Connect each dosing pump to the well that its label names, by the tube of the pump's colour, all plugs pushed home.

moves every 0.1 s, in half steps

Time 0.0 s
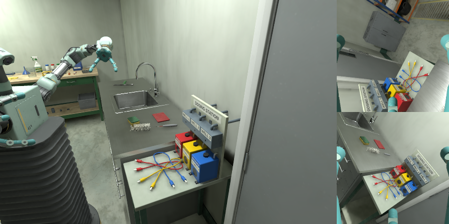C524 R388562379544518588590486458142t500418647i571541647m429541647e349620329 L408547522511538408410543507142t500582647i571459647m429459647e335544591

R497498502 L496498501
B502498504
B506495514
B513489530
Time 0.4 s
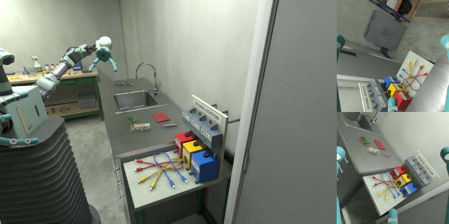C524 R390562381542518589591486460142t500418647i571541647m429541647e352620329 L407547524513538408410543505142t500582647i571459647m429459647e334544591

R503500498 B519484545
B525479557
B530476566
B534473574
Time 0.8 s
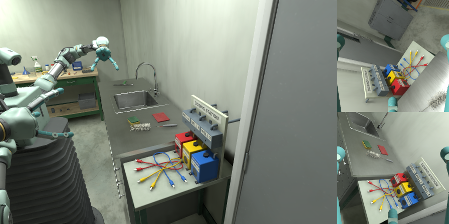C524 R415562389526518595596486476142t500418647i571541647m429541647e382620332 L408547533528538412410543490142t500582647i571459647m429459647e325544588

B535472578
B535472579
B534473576
B532475570
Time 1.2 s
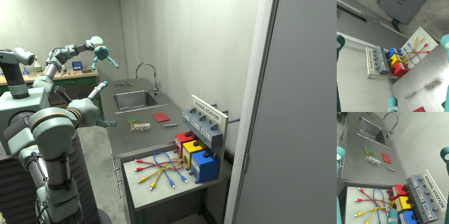C524 R444562406505518598599487498142t500418647i571541647m429541647e424620343 L406547545547538420415543470142t500582647i571459647m429459647e312544581

L495498503 B527479561
B522483550
B515487536
B509492521
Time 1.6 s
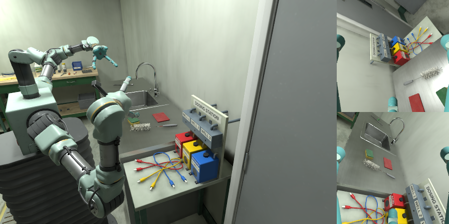C524 R459563420492519598599487511142t500418647i571541647m429541647e451620356 L403548552557538427419543460142t500582647i571459647m429459647e304545575

hold
hold
hold
hold
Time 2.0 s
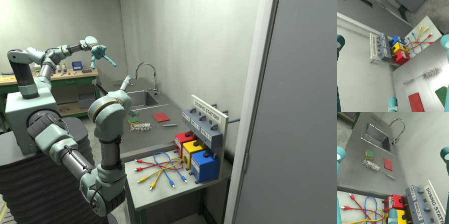C524 R458562420492518598598486511142t500418647i571541647m429541647e453620358 L402547552557538427420543459142t500582647i571459647m429459647e304544574

hold
hold
hold
hold
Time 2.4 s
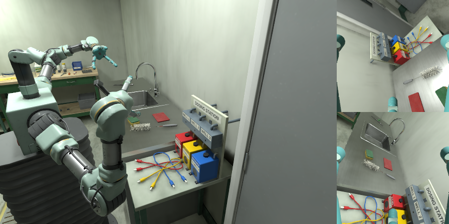C524 R460562420492518598598487511142t500418647i571541647m429541647e453620358 L403547553557538427419543459142t500582647i571459647m429459647e304544574

hold
hold
hold
hold
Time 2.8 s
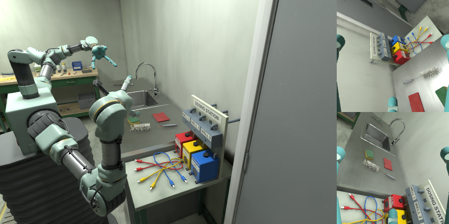C524 R459562420492518598598486511142t500418647i571541647m429541647e453620358 L402547552557538427420543459142t500582647i571459647m429459647e304544574

R509512503498502508500t500503500i497499500m503498500
R523530509496504519500t500512500i490494500m510494500
R543558517491506540500i490494500m510494500
R560578525486508555500t500510499i491495499m509495499
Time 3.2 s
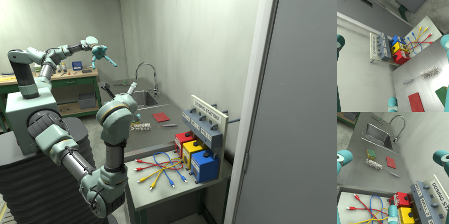C524 R464568422491520598600499509124t500429647i561535647m439535647e452623358 L402547552557538427420543459142t500582647i571459647m429459647e304544574

R569590528482512567500t500507499i491495499m509495499
R569590528480514571500t500505500i490494500m510495500
R564586524478518572500t500505500i490494500m511494500e489522502
R558580522476518572500t500506500i489494500m511494500
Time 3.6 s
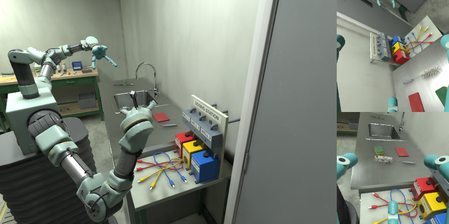C524 R475583426489527596592539500101t500437646i549528647m451528647e449628358 L403547552557538427420543459142t500582647i571459647m429459647e304544574

R552574521476520572500t500508500i490494500m510494500
R549568520473522571500t500509500i490494500m510494500
R547564519473524571500t500509500i490494500m510494500
R544562519472526569500t500509500i490494500m510494500e509488503
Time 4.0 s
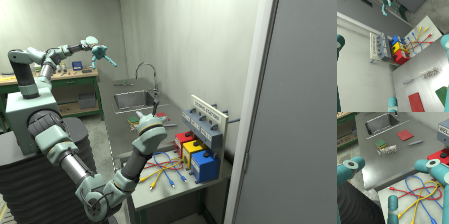C524 R484595430487536592568571482075t500448646i537521647m463521647e449627357 L402547552557538427420543459142t500582647i571459647m429459647e304544574

R540558517471528568500t500508500i490494500m510494500e512488507
R537556516468530564500t500512500i490494500m510494500
R537554516467532563500t500512500i489494500m510494500
R536554514467534563500t500512500i496498500m504497500
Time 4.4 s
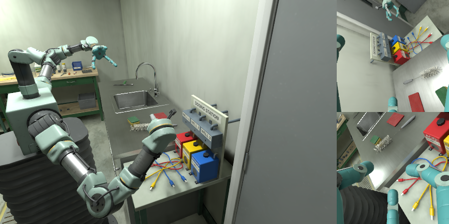C524 R490605432487547587534585459048t500462647i525514647m475515647e451625358 L402547552557538427420543459142t500582647i571459647m429459647e304544574

R533552514466536561500t500512500i495497500m504497500
R533550514465538559500t500512500m503498500e521482517
R531550513466540557500t500503499i492496498m508496498
R531548513465542555500t500515494i477487489m523487489
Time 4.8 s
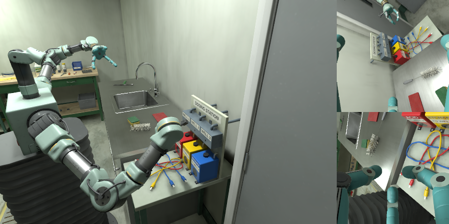C524 R496614434486559580495580440031t500473646i519511646m481511646e454621360 L402547552557538427420543459142t500582647i571459647m429459647e304544574

R529548514462546552500t500504499i495497498m505498498
R528546513460548548500t500515495i487492492m513492492
R526546514461550545500t500495503i512507505m488507505
R526546514461552543500t500494503
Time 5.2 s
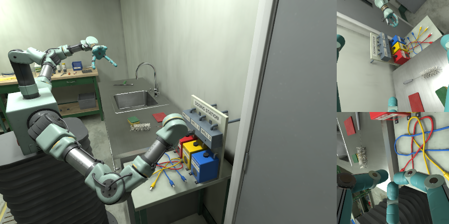C524 R501623436488572569458559431016t500481644i512507643m488507643e457618363 L402547552557538427420543459142t500582647i571459647m429459647e304544574

R526546514462556540500m488507506e524496539
R523546513460558537500
R523546513460560534500
R522546512461560531500
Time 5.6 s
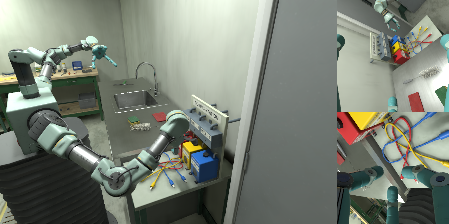C524 R506631438491583554427532440032t500476646i520512646m479512647e461617369 L402547552557538427420543459142t500582647i571459647m429459647e304544574

R521546513462562526500
R521546513461564521500e521482532
R521546513461566517500e520478530
R519546511461568514500e522470529
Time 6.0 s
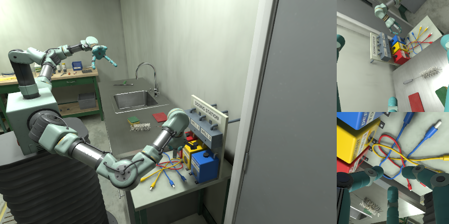C524 R510639440497593537407511465032t500475646i521512646m479512647e464615374 L402547553557538427420543459142t500582647i571459647m429459647e304544574

R519546511462568508500e520472530
R518548512463570506500e519472533
R517550511464570500500e519476535
R517554511465570494500e520472537
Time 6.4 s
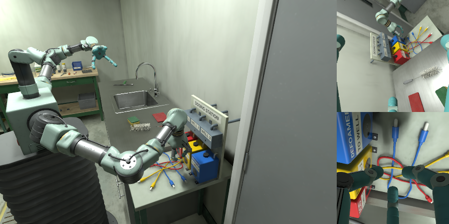C524 R513648441504599516400504502032t500475646i521512646m479512647e467610379 L402547553557538427420543459142t500582647i571459647m429459647e304544574

R514558510467570491500e520480544
R514562510468570485500e519482547
R514570510472566483500e517490551
R513578508474558483500e514500553
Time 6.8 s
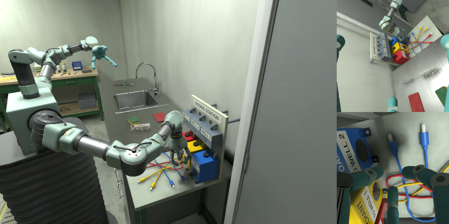C524 R516659443514599495409515537032t500475646i521512646m479512647e470607385 L402547553557538427420543459142t500582647i571459647m429459647e304544574

R511574505482542488500e509510547
R507562503489526491500e505510533
R503538501
hold
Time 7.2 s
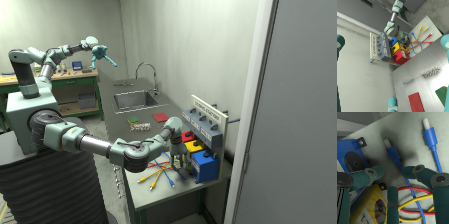C524 R518669443518597486416522550032t500475646i521512646m479512647e471608390 L402547553557538427420543459142t500582647i571459647m429459647e304544574

hold
hold
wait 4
R496496498
hold
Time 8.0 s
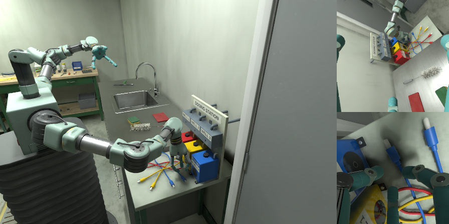C524 R518669443518597486416522550032t500475646i521512646m479512647e471608390 L402547553557538427420543459142t500582647i571459647m429459647e304544574

hold
hold
R499496498
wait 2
R497506495
R496518491500502500500e501500502
